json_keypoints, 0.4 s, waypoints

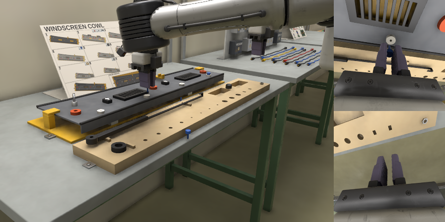R 431 -240 153, 0 0 -100, 0 -100 0, 13. L 594 186 75, 0 0 -100, 9 -100 0, 13. Base. Camera -137 873 344, 64 -69 -34, -73 -69 2
{"right": {"points": [430.5, -240.4, 273.3, 430.5, -223.6, 153.3, 430.6, -256.8, 153.2]}, "left": {"points": [594.0, 186.0, 195.3, 595.3, 169.5, 75.3, 592.4, 202.6, 75.3]}, "base": [0.0, 0.0, 0.000]}

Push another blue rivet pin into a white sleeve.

{"right": {"points": [430.2, -240.0, 273.1, 430.1, -223.1, 153.1, 430.2, -256.3, 153.1]}, "left": {"points": [598.0, 184.1, 191.6, 599.4, 174.1, 71.6, 597.7, 194.0, 71.6]}, "base": [0.0, -0.6, 0.000]}
